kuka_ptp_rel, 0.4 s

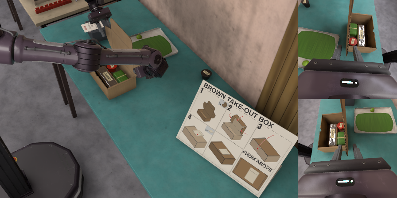R joints 75 30 -114 36 -37 61 -150, 626 -217 163, 2 74 -67, 100 -2 0, 34. L joints 72 19 -101 33 -49 49 -156, 630 97 163, -2 -74 -67, -100 2 1, 36. Torso joints 931. Base. Camera 56 -1154 1254, 36 54 -77, 83 -55 0

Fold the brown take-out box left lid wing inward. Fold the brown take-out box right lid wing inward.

R: PTP_REL {A1 -0.19, A2 0.40, A3 0.53, A4 0.52, A5 -0.06, A6 -0.61, A7 0.16}
R: GRIP(0.0)
L: PTP_REL {A1 -0.22, A2 -0.23, A3 0.00, A4 -0.42, A5 0.40, A6 0.24, A7 -0.22}
L: GRIP(0.0)
